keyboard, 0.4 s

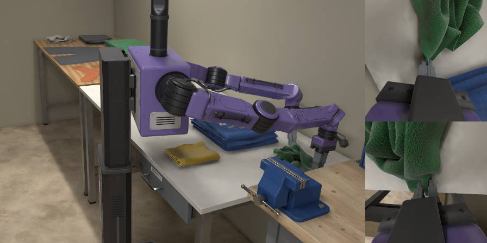R 555 725 1408, -12 99 -9, 80 15 57, 15. L 505 717 1608, 4 93 -37, -100 5 2, 3. Base. Camera 1546, 2 37 93, 100 -5 0

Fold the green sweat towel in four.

R> a2 s2 x7 L> x3
